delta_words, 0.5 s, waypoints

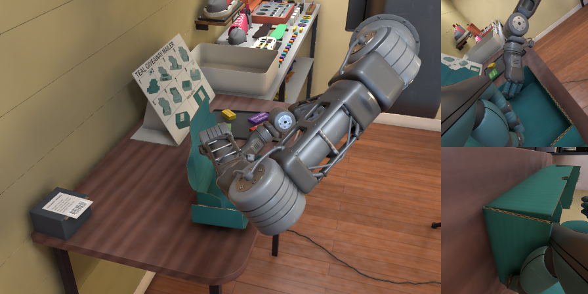R 12 870 1273, -77 55 31, -27 16 -95, 5, tips 16 39 123, 21 60 124, 4 58 125, -12 56 121. L 7 773 1060, -6 100 7, -20 6 -98, 0, tips 14 -34 123, 20 -43 123, 4 -46 124, -12 -47 122. Base. Camera 1741, -1 54 84, 100 2 0

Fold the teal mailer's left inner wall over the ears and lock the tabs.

R down 4 near 4 tipaway 1 cw 2 tipleft 1 close 5t502517493i500493499m500494498r501498499 L left 9 up 16 near 33 tipaway 7 ccw 1 tipleft 1 open 51t501522501i502464503m500469501r501471500 B500500500
